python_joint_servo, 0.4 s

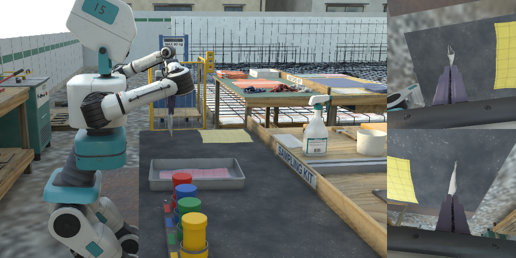R joints 107 -6 -85 87 -77 63 7, 345 242 167, 2 52 -85, -100 3 0, 2. L joints 124 83 -97 108 -77 114 -64, 350 437 169, 0 0 -100, 100 -3 0, 2. Torso joints 267. Base. Camera 180 -1650 558, 14 96 -24, 99 -14 0
right.servo_j([1.864, -0.098, -1.482, 1.525, -1.349, 1.098, 0.123])
right.gripper.move(0.002)
left.servo_j([2.163, 1.444, -1.692, 1.886, -1.345, 1.992, -1.117])
left.gripper.move(0.002)
torso.move(0.267)
base.move(0.000, 0.000, 0.000)

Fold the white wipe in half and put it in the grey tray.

right.servo_j([1.874, -0.023, -1.485, 1.621, -1.352, 1.104, 0.173])
right.gripper.move(0.000)
left.servo_j([2.211, 1.394, -1.755, 1.923, -1.294, 1.952, -1.070])
left.gripper.move(0.005)
torso.move(0.269)
